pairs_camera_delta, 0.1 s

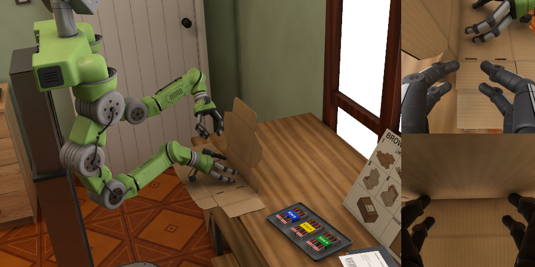R 105 139 1947, 84 27 47, -34 -41 85, 107, tips 18 -60 147, 18 63 146, -18 60 146, -18 -60 147. L 48 0 2080, 29 93 -22, -94 23 -26, 28, tips 18 24 146, 18 -20 146, -18 -33 147, -18 24 147. Base. Camera 1842, -8 -88 -46

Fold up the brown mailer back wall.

R: position x=+0 y=+8 z=+0 rotation rx=-0.3 ry=+0.0 rz=+0.7 grip=-2 thumb thumb_x=+2 thumb_y=-4 thumb_z=-1 index index_x=+0 index_y=-6 index_z=+1 middle middle_x=+0 middle_y=+0 middle_z=+0 ring ring_x=+0 ring_y=-1 ring_z=+0 | L: position x=-17 y=-6 z=+0 rotation rx=+0.0 ry=+0.0 rz=+0.3 grip=+1 thumb thumb_x=+0 thumb_y=-3 thumb_z=-1 index index_x=+0 index_y=+0 index_z=-1 middle middle_x=+0 middle_y=+4 middle_z=-2 ring ring_x=+0 ring_y=-4 ring_z=-1 | base forward=+0 left=+0 turn_left=+0.0
